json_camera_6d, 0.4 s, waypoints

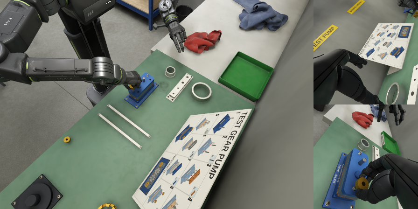R -106 -80 693, -4 47 88, 84 -47 29, 18, tips 12 23 105, 21 53 106, 5 53 105, -9 36 47, -18 35 43. L 105 -259 736, 39 83 39, -2 -41 91, 80, tips 13 7 104, 20 -85 106, 5 -86 105, -9 -34 55, -19 -34 49. Base. Camera 690, 4 -47 -88
{"right": {"position": [-0.106, -0.080, 0.693], "rotation": [-0.548, -0.749, 0.374, 0.836, -0.468, 0.287], "gripper": 0.018, "thumb": [0.012, 0.023, 0.105], "index": [0.021, 0.053, 0.106], "middle": [0.005, 0.053, 0.105], "ring": [-0.009, 0.036, 0.047], "little": [-0.018, 0.035, 0.043]}, "left": {"position": [0.105, -0.259, 0.736], "rotation": [-0.921, 0.362, 0.142, -0.023, -0.415, 0.910], "gripper": 0.080, "thumb": [0.013, 0.007, 0.104], "index": [0.020, -0.085, 0.106], "middle": [0.005, -0.086, 0.105], "ring": [-0.009, -0.034, 0.055], "little": [-0.019, -0.034, 0.049]}, "base": [0.000, 0.000, 0.000]}

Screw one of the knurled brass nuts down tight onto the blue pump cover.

{"right": {"position": [-0.106, -0.075, 0.702], "rotation": [-0.548, -0.752, 0.366, 0.836, -0.471, 0.283], "gripper": 0.003, "thumb": [0.014, 0.039, 0.101], "index": [0.019, 0.043, 0.103], "middle": [0.005, 0.048, 0.103], "ring": [-0.009, 0.036, 0.046], "little": [-0.018, 0.035, 0.043]}, "left": {"position": [0.105, -0.259, 0.736], "rotation": [-0.921, 0.362, 0.142, -0.022, -0.414, 0.910], "gripper": 0.079, "thumb": [0.013, 0.007, 0.104], "index": [0.020, -0.084, 0.106], "middle": [0.005, -0.086, 0.105], "ring": [-0.009, -0.034, 0.055], "little": [-0.018, -0.034, 0.049]}, "base": [0.000, 0.000, 0.000]}
